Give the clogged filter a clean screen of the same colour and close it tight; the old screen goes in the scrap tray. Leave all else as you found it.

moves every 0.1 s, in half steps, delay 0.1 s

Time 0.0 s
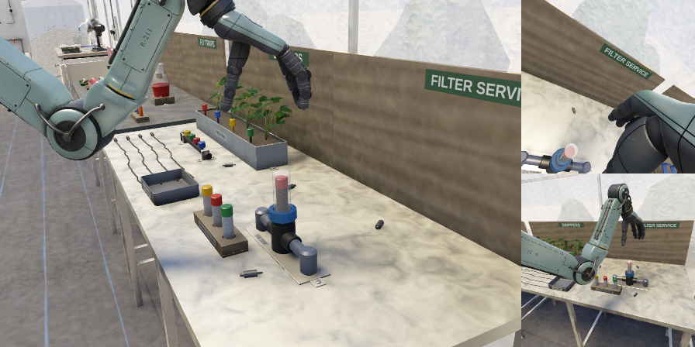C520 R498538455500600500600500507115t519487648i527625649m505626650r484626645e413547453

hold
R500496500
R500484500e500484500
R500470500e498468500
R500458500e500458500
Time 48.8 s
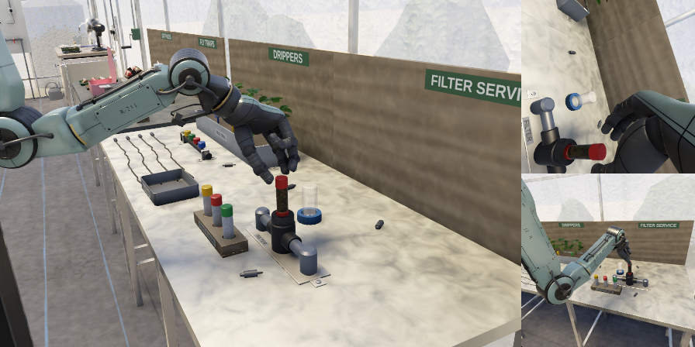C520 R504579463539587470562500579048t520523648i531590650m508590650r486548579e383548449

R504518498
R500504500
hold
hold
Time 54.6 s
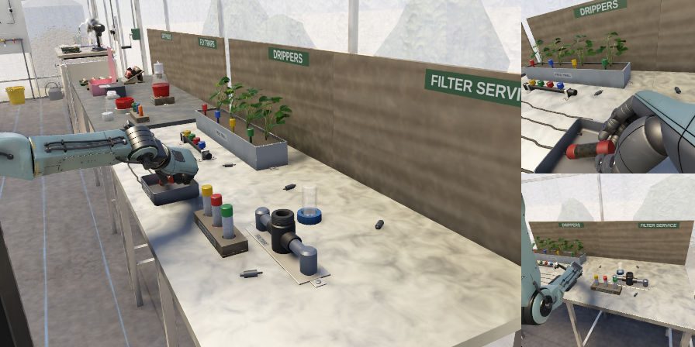C520 R431609546465575557585500552018t520536648i531573650m508574650r486552567e362549443

Ri499495498
hold
hold
Rt500504499i500497499m500498499
Rt500499500i500500501m500499500
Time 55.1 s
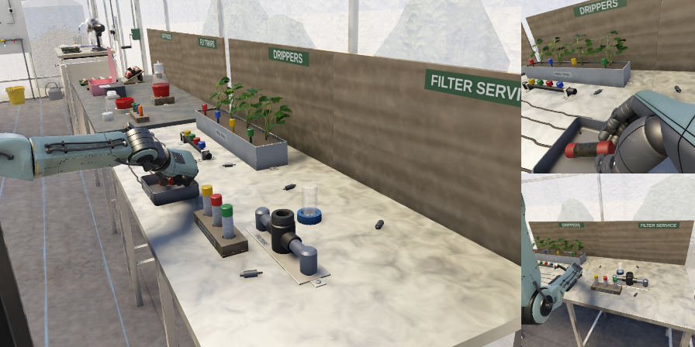C520 R431609546466575556585500552019t519535648i531573650m508574650r486552567e362549443

Ri500501500m500501500
hold
Rt500499500i500501500m500502500
Ri500501500
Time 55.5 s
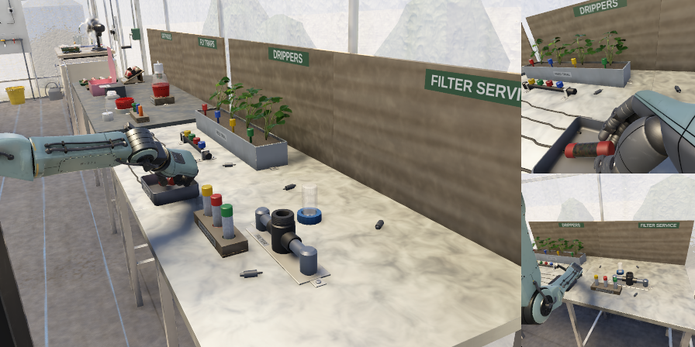C520 R431609546466575556585500552022t519534649i531575650m508575650r486552567e362549443

Rt500495500i500505500m500505500r500500501
Rt500492500i500510500m500509500r500498505
Ri500510500m500508500r500497508
Rt500497500i500506500r500497508
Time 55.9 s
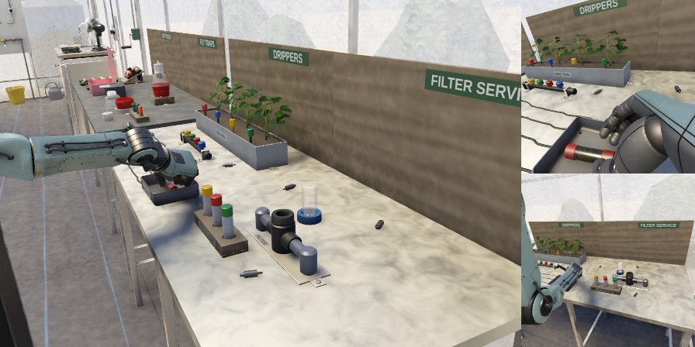C520 R431609546466575556585500552039t519527649i531585650m508585650r486549574e362549443

Rr500499506
Rr500500504
R500490500
R500470500
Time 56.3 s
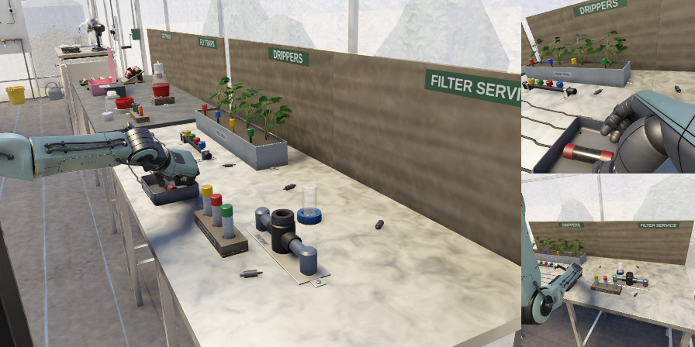C520 R431608546466575557585500552040t519526649i531586650m508585650r486548579e361549443

R503448494496498498500
R511430483490498495500
R523428466481496488500
R538438445468494479500
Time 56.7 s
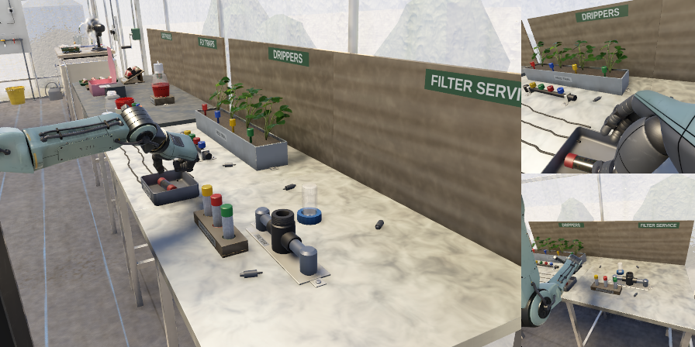C520 R435593540470583547584500554040t519526649i531586650m508585650r486548579e360548442

R548450426456494474500
R555456415448498472500
R559464409445502470500
R561474407443506471500
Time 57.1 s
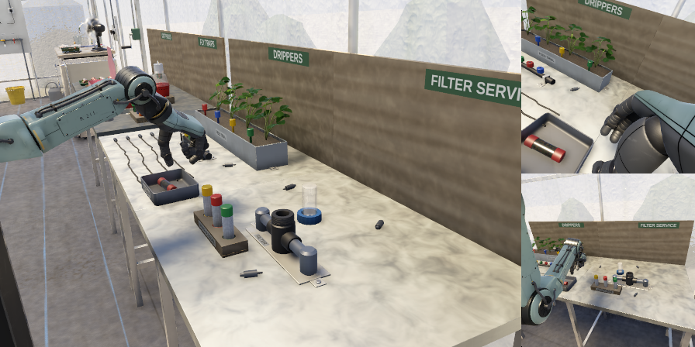C520 R446586522487598517584502554040t519526649i531586650m508585650r486548579e362549443

R561484407443510471500
R561492409443516471500
R555498415448520472500
R550504424456520476500
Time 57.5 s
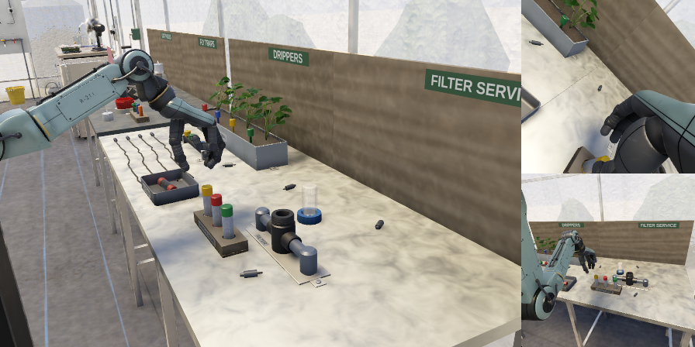C520 R459583501507597477591503542040t519526649i531586650m508585650r486548579e365549445

R541506438466516481500
R529504457475512486500
R516502477485508491500
R507502491
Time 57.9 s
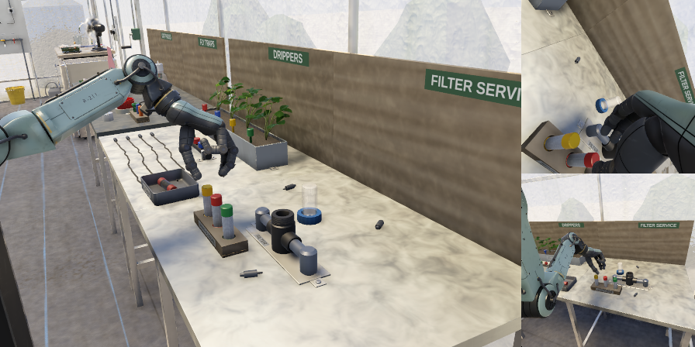C520 R466584490514590459595500532040t519526649i531586650m508585650r486548579e366549446

R502502498496500498500
hold
hold
R501520492
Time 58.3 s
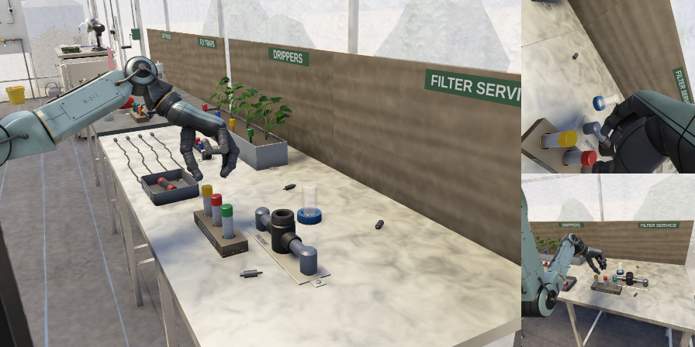C520 R466584489514589457595500532040t519526649i531586650m508585650r486548579e366549446

R505538484
R506544479
R508544479
R506538481
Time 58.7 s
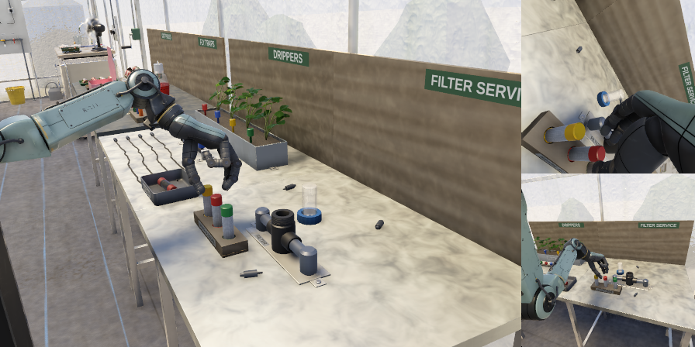C520 R468594485514589457595501532040t519526649i531586650m508585650r486548579e364549445

R505530486
R501516492
R500504498
hold
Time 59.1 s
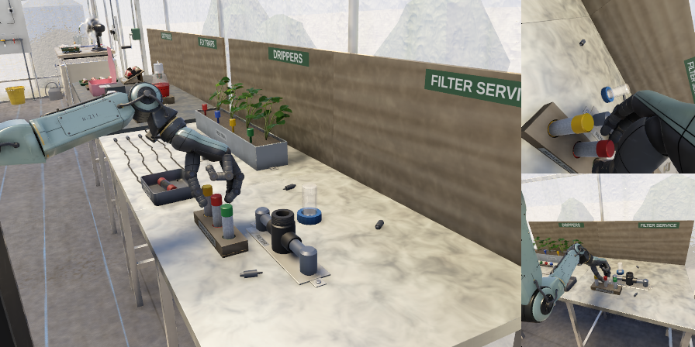C520 R468597483514589457595500532040t519526649i531586650m508585650r486548579e363549444

hold
Rt500502500i500497500m500498500
Rt500505500i500494500m500494500
Rt500508500i500491500m500491500
Rt500510500i500490500m500490500
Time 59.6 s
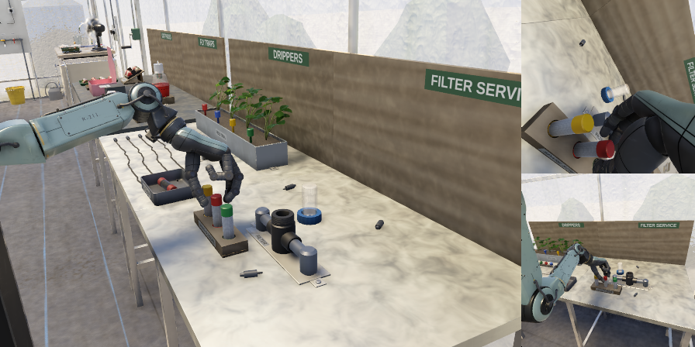C520 R468597483514589457595500532029t519531649i531580650m508579650r486548579e363549444

Rt500511500i500494500m500494500
Rt500503500i500494500m500494500
Rt501501499i499497499m500498499
Rt501506497i499495498m500496497r500500498
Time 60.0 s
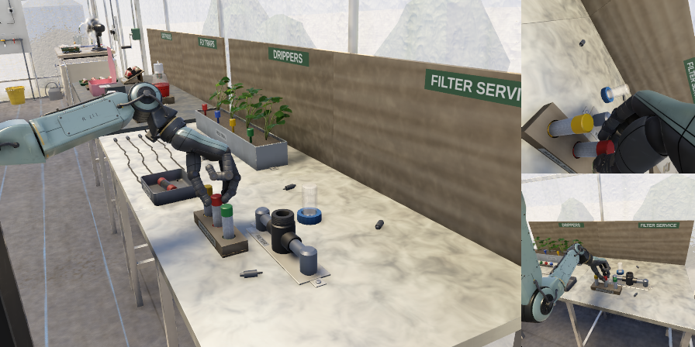C520 R468597484514589457595500532020t519535649i531574651m508573651r486548579e363549444

Rt502513496i499495498m500495497r500500496
hold
R500498500t501512497i499494498r500500497
R500488500m500495498r500500497
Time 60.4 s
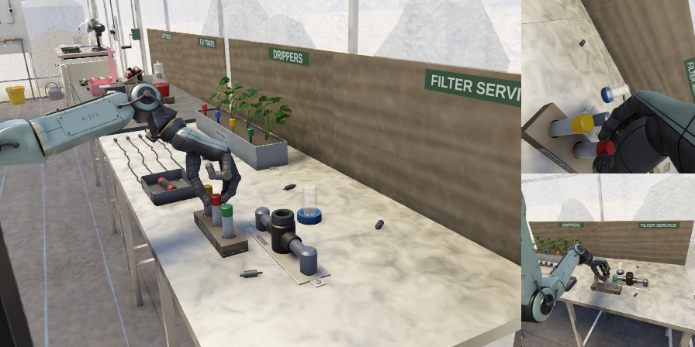C520 R468597483514589457595500532018t519536648i531574650m508573650r486548575e363549444

R500476500r500500497
R500468500r500501497
R500464500r500501497
R502454502
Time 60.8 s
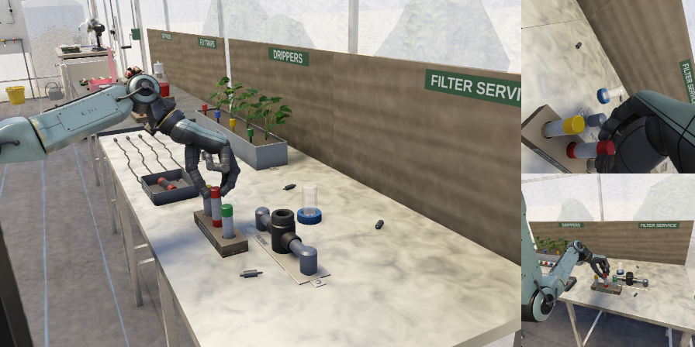C520 R468590483515589457595500532018t519536648i531574650m508573650r486549571e363549445

R500442502r500501497
R500434500500500500500
R500434500
R500448500r500502499
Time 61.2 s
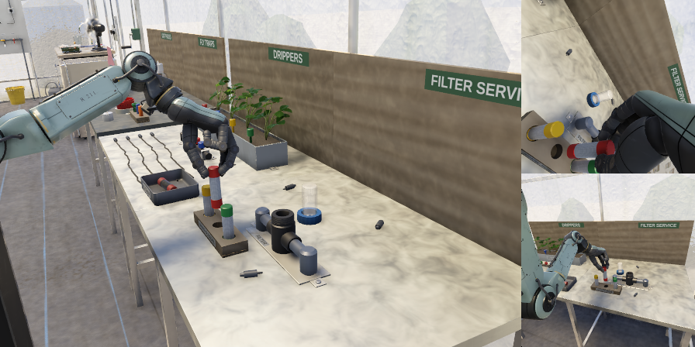C520 R468575484515589458595500533018t519536648i531574650m508573650r486550568e366549446

R500466500
R502484500
hold
R500500500
